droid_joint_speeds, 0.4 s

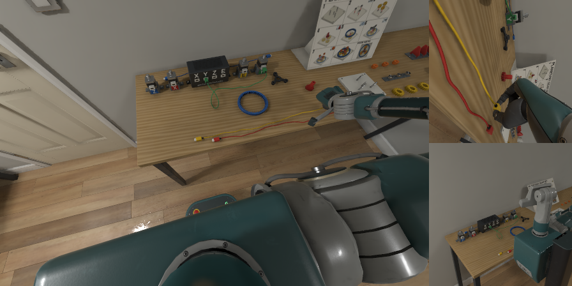R joints 8 105 -55 104 4 -34 65, 385 -627 42, 0 -67 -74, 100 2 -2, 4, tips 15 32 124, 16 59 126, 7 44 64, -10 42 57, -22 41 52. Torso joints 664. Base. Camera 110 -23 563, 41 -11 -91, -27 -96 0

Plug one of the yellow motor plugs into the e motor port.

[0.46, 0.36, -0.29, -0.03, -0.55, 0.91, 0.13, 1.00, 0.003, 0.008, -0.004, 0.002, -0.008, -0.005, 0.000, 0.003, -0.005, -0.002, 0.004, -0.004, 0.000, 0.000, 0.000, 0.000, 0.000, 0.000, 0.000]
